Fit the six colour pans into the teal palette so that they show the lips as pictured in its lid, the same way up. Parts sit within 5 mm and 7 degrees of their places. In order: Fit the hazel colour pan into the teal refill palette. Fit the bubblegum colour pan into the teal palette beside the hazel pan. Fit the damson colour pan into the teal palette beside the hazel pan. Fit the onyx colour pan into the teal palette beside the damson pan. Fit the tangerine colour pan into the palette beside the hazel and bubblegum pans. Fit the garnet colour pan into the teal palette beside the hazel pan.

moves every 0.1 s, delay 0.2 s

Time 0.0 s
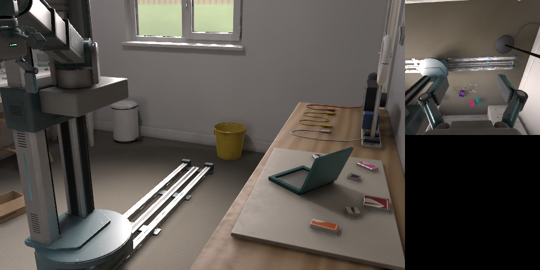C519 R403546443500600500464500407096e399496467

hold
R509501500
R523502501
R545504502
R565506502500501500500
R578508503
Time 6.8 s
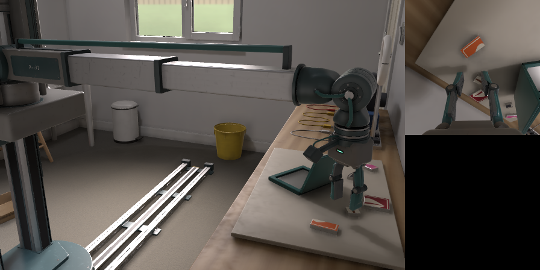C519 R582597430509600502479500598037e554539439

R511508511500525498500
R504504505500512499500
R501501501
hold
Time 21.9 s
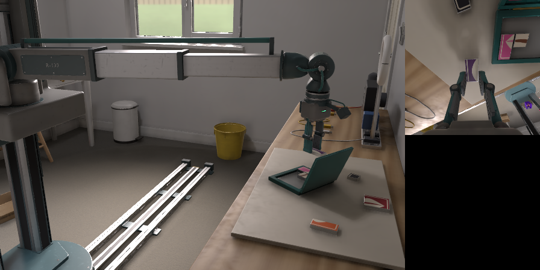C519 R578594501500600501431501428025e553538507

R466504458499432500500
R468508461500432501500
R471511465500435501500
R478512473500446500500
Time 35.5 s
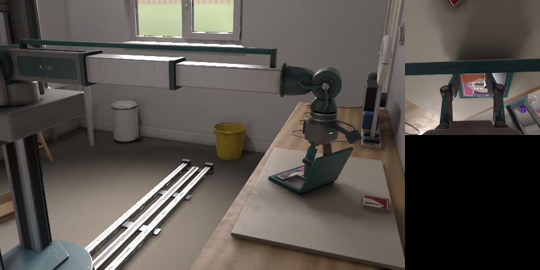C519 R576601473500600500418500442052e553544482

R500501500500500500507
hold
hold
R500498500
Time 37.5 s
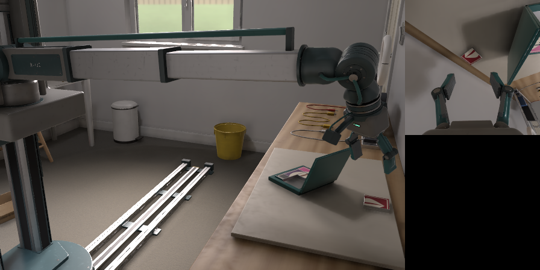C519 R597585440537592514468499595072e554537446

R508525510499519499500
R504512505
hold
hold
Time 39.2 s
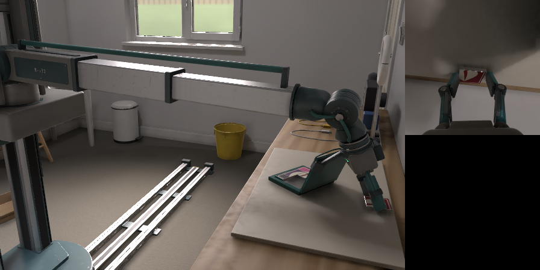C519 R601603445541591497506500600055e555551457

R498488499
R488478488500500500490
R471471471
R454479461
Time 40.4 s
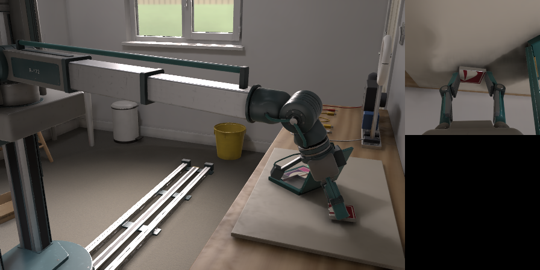C519 R575603433541591498506500600053e530550447

R500503500500500501508
hold
hold
R500497499500499500500
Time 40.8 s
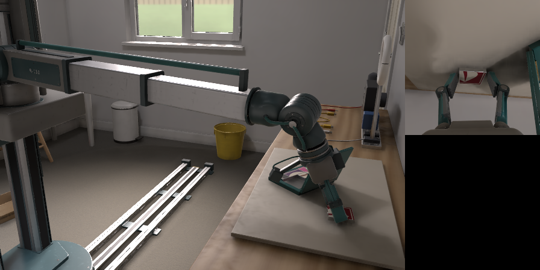C519 R575604433540591498506500600063e531551447

R500491498500497500500
R500488498500485501500
R500489499499465504500
R499492500498447506503
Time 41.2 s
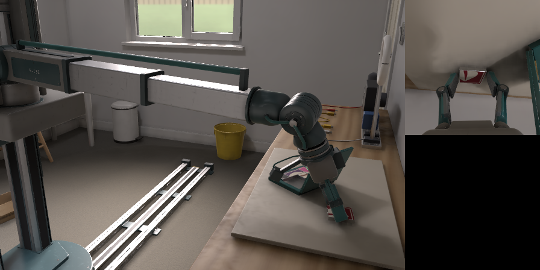C519 R575602433540591499503500600061e531549446

R499494500497437507500
R497495501496434507500
R497496503495433507500
R496497504493433506500
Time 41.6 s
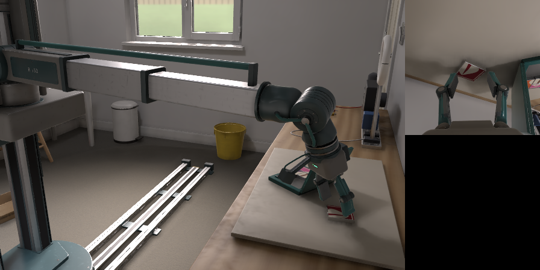C519 R575599433529594517446501584064e539545435

R496497504492433505500
R495498503491434503500
R496498502491434501500
R497499501491433499500
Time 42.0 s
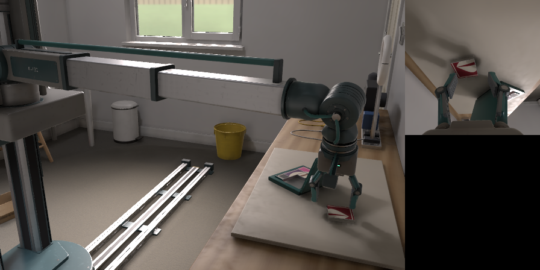C519 R574598434505597523402501521064e550543435

R500499500492433498500
R501500499494433497500
R503501497496433497500
R505501497498433497500
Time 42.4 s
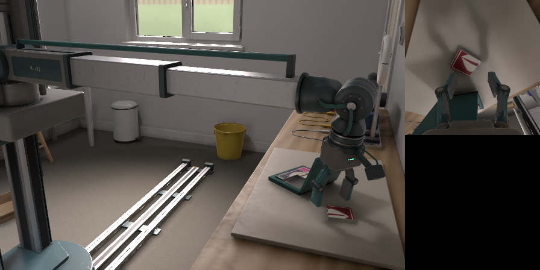C519 R573598434493599511416500445064e555541441

R506501497499433497500
R506502497499432497500
R506502497500432497500
R505503498500433497500
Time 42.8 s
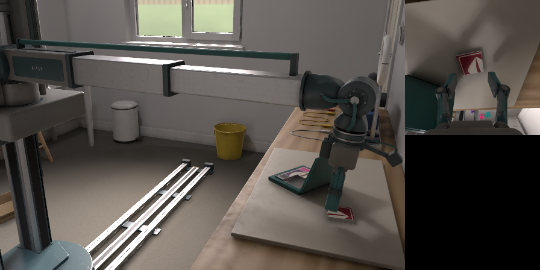C519 R574598433492600502481500402064e557542444

R505503499501433496500
R504503500502434497500
R504503500503435497500
R503503501503443498500
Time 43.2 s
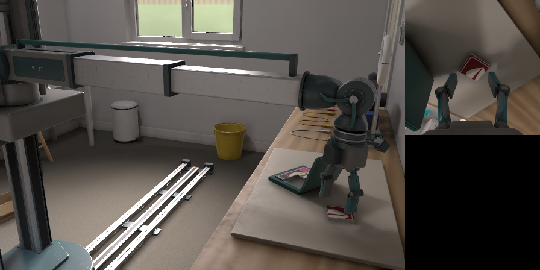C519 R576599433496600498557500418064e556542446

R502502501502455498500
R501501501501470499500
hold
R500501500501494500500
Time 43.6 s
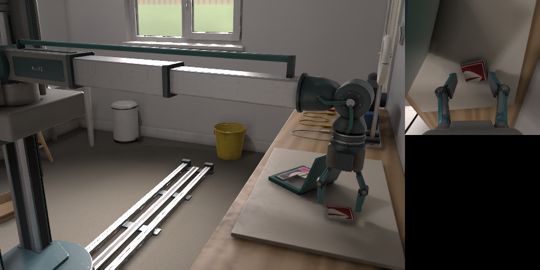C519 R577600433500600499595500468064e555543445

hold
R500500500
hold
R501500500
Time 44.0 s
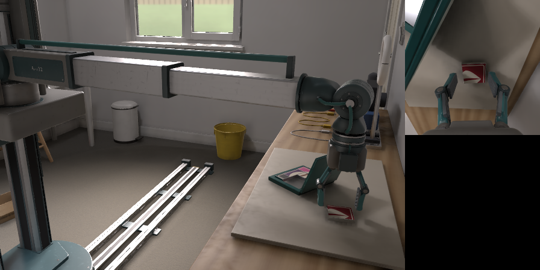C519 R577600433500600500597500477064e555543445

R501504499
R502508497500499500500
R502510497
R501510498
R500507500
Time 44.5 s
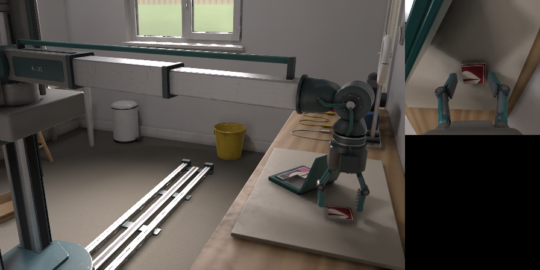C519 R578602433500600500597500477064e556545444

R500504500500500500484
R500502500
hold
hold
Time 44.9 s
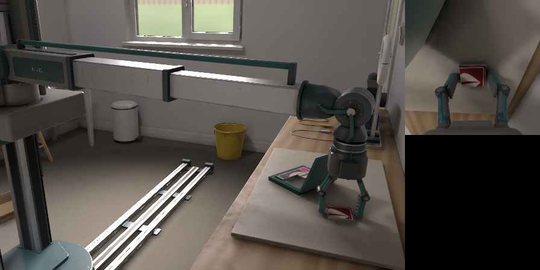C519 R578604432500600500597500478062e556547444

R500498500
R499490499500503500500
R495480498500509500494
R476473499500527500500
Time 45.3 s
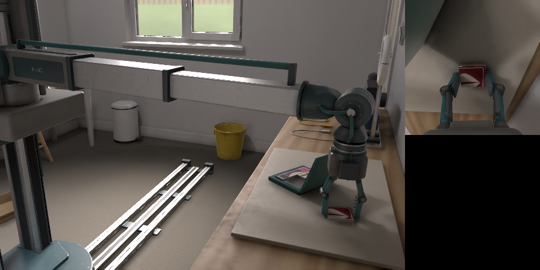C519 R578604432500600500597500478052e556546444

R455473503500547500500
R439479514500561500500
R436484527500567500500
R446491542500568501500
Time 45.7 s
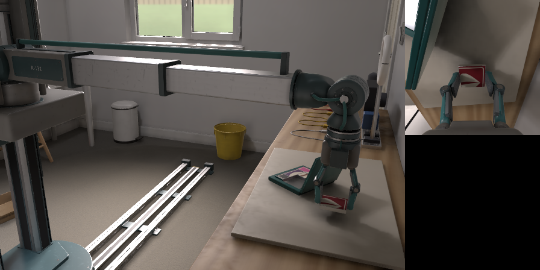C519 R569596432500600500583500445052e544538445

R460496553500569501500
R480501561500569501500
R497505563500569500500
R516511557500569500500
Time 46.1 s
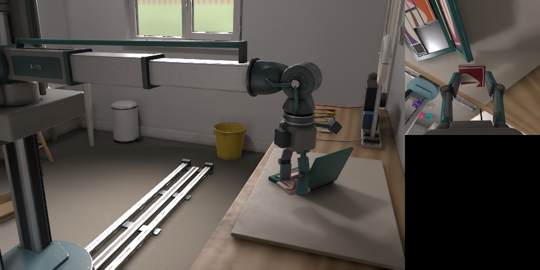C519 R551592447500600500518500402052e528536461

R529515547501567500500
R536516530501558500500
R534515516501546500500
R523509506500528500500
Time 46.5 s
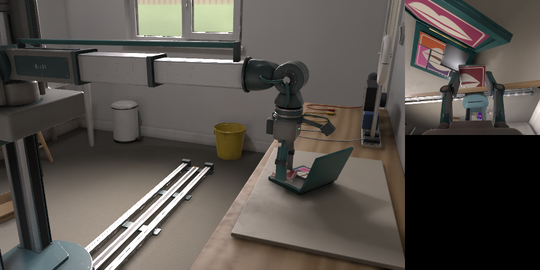C519 R556596465500600500441500419052e534540476

R511505502
R503501500
R500500500500501499500
hold
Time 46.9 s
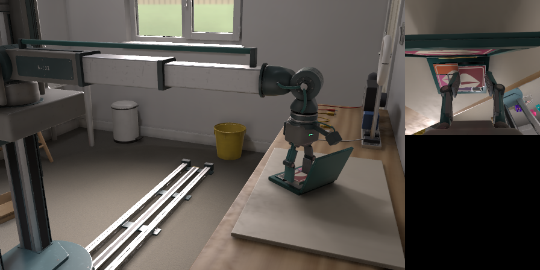C519 R563599468500600500418500442052e540542477

hold
R500502500
R500504501
R500506501
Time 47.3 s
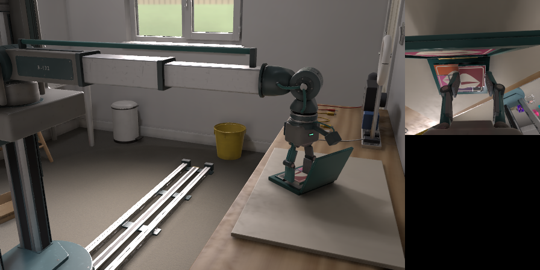C519 R563599468500600500418500443052e540542477

R500505501
R500504500
R500502500500500500510
R500501500500500500507
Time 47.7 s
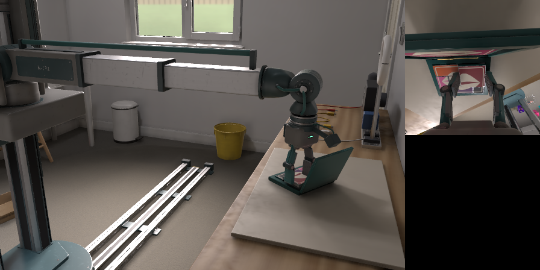C519 R563601468500600500418500442052e540544478

hold
hold
R500498500
R499488501
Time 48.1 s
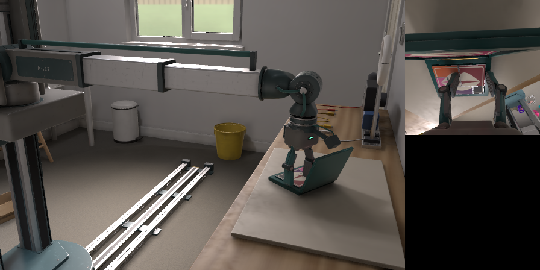C519 R563601468500600500418500442059e540544478

R498476503
R496460506
R495451508500500500537
R495453507
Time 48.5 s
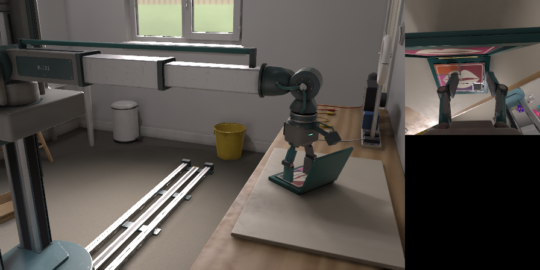C519 R563597469500600500418500442059e539538478

R496463506
R498479503
R500490502
hold
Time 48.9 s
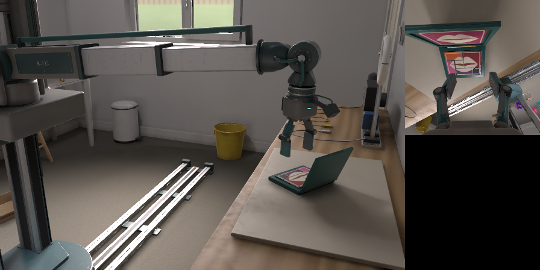C519 R561582471500600500418500442080e537526480

hold
hold
hold
hold
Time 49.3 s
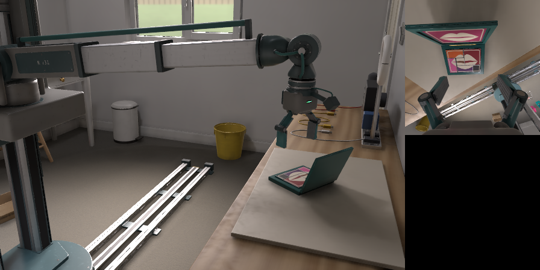C519 R561580472500600500418500442096e538525480

hold
hold
hold
hold
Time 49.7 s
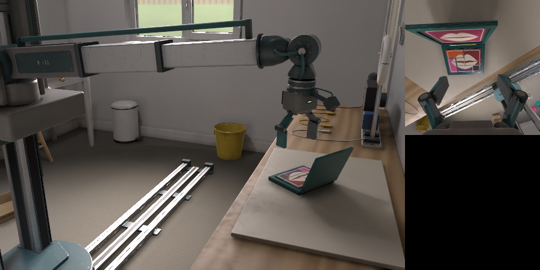C519 R561580471500600500418500442096e538525480

hold
hold
hold
hold
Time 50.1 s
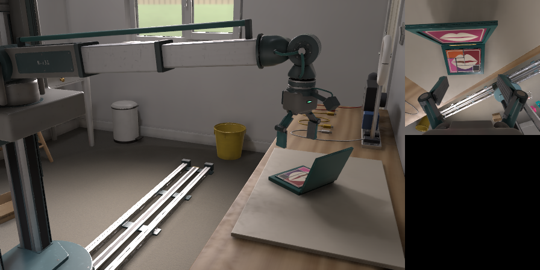C519 R561580471500600500418500442096e538525480

done
